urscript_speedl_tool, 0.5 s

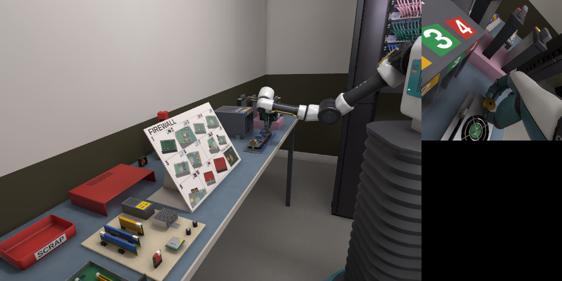R 299 427 1362, -1 100 0, 44 0 90, 24, tips 15 26 124, 23 65 126, 6 66 125, -10 40 66, -21 39 59. Base. Camera 479, -2 34 94, 100 6 0

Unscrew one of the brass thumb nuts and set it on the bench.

speedl(in_tool([0.000, 0.000, -0.001, 0.00, 0.01, 0.30]), a=5)
rq_move(246)
set_thumb([0.005, 0.046, -0.014])
set_index([-0.003, -0.022, -0.008])
set_middle([-0.001, -0.018, -0.008])
set_ring([0.000, 0.000, -0.005])
set_little([0.000, 0.000, -0.005])
set_base([0.000, 0.000, 0.000])
